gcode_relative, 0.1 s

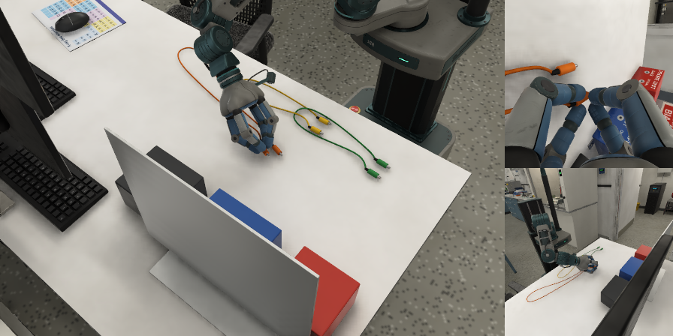R 666 12 51, 20 76 -62, 79 24 56, 12, tips 0 -19 157, 13 0 155, 0 12 155, -18 0 156. Camera 1213 536 994, -41 -42 -81, -68 73 -4

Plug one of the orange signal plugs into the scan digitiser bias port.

G91 G1 X4.8 Y-1.6 Z5.0 A-0.7 B-0.7 C-2.1 S9.0
